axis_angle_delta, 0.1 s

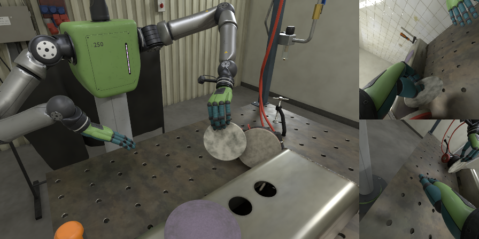R 345 -173 77, -2 -8 -100, 17 98 -9, 29, tips 56 104 74, 26 142 99, 4 153 102, -18 145 97, -40 123 85. L 554 171 157, 33 -17 -93, -36 89 -29, 0, tips 16 -40 124, 20 -56 126, 4 -54 125, -12 -51 122, -27 -52 108. Camera 1013 -330 544, -71 52 -47, 60 80 -2

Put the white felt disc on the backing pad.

right position: 0.0 0.0 0.0; rotation: 0.98 0.11 -0.15 0.1; gripper: 2.9; index: 0.0 0.3 -0.4; middle: 0.0 0.0 0.0; ring: 0.0 0.0 0.0
left position: 4.6 1.3 -0.2; rotation: 0.88 0.46 -0.13 7.9; thumb: -0.1 -3.1 -1.6; index: -0.1 2.4 -1.2; middle: 0.1 0.8 -0.4; ring: 0.1 0.3 -0.1; little: 0.0 0.0 0.0
